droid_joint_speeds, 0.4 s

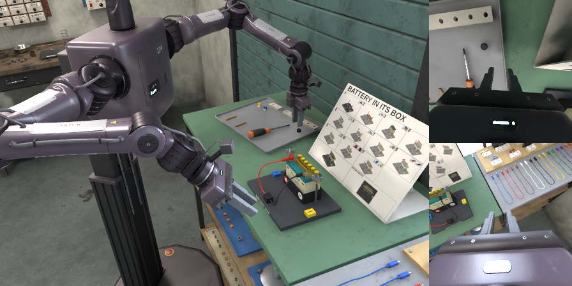R joints 43 98 -48 130 -39 -12 -76, 494 -314 267, 68 19 -71, 27 -96 0, 26. L joints 99 57 -125 81 -64 9 -27, 502 409 88, -1 0 -100, 62 -78 0, 29. Torso joints 837. Base. Camera 660 -906 814, -32 79 -52, 94 32 -8

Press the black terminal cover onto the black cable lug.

[0.00, 0.00, 0.00, 0.00, 0.00, 0.00, 0.00, 0.77, -0.27, 0.06, 0.08, -0.41, 0.12, 0.08, -0.39, 0.73, -0.002, 0.000, 0.000, 0.000]
